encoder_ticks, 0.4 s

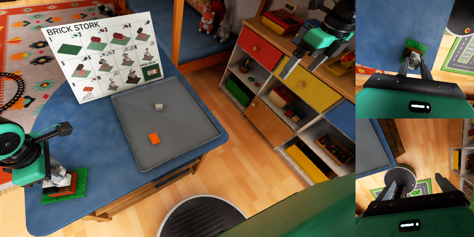R joints 104 70 -74 124 -69 111 -121, 422 -330 306, 0 0 -100, 0 -100 0, 110. L joints 81 83 -78 125 90 -92 -43, 433 411 131, 0 -1 -100, -100 -7 0, 31. Torso joints 473. Base. Camera 199 184 607, 49 -27 -83, -37 -92 8
3236,2841,1202,3456,1266,3306,668,110,2964,2989,1159,3473,3077,1002,1553,31,473,0,0,2048

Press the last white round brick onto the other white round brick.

3235,2841,1202,3456,1266,3306,667,110,2940,3009,1148,3463,3054,1027,1527,20,473,0,0,2048
